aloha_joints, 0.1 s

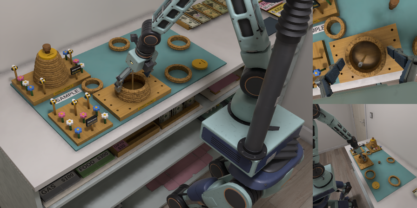R joints -26 20 -3 128 -25 17 48, 459 151 75, 33 0 -94, 0 -100 0, 134. Torso joints 313. Base. Camera -430 916 1021, 52 -53 -67, -68 -73 5
[-0.462, 0.341, -0.044, 2.234, -0.441, 0.288, 0.832, 0.97, 0.313, 0.000, 0.000, 0.000]

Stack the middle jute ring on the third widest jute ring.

[-0.456, 0.333, -0.037, 2.233, -0.435, 0.296, 0.826, 0.98, 0.313, 0.000, 0.000, 0.000]
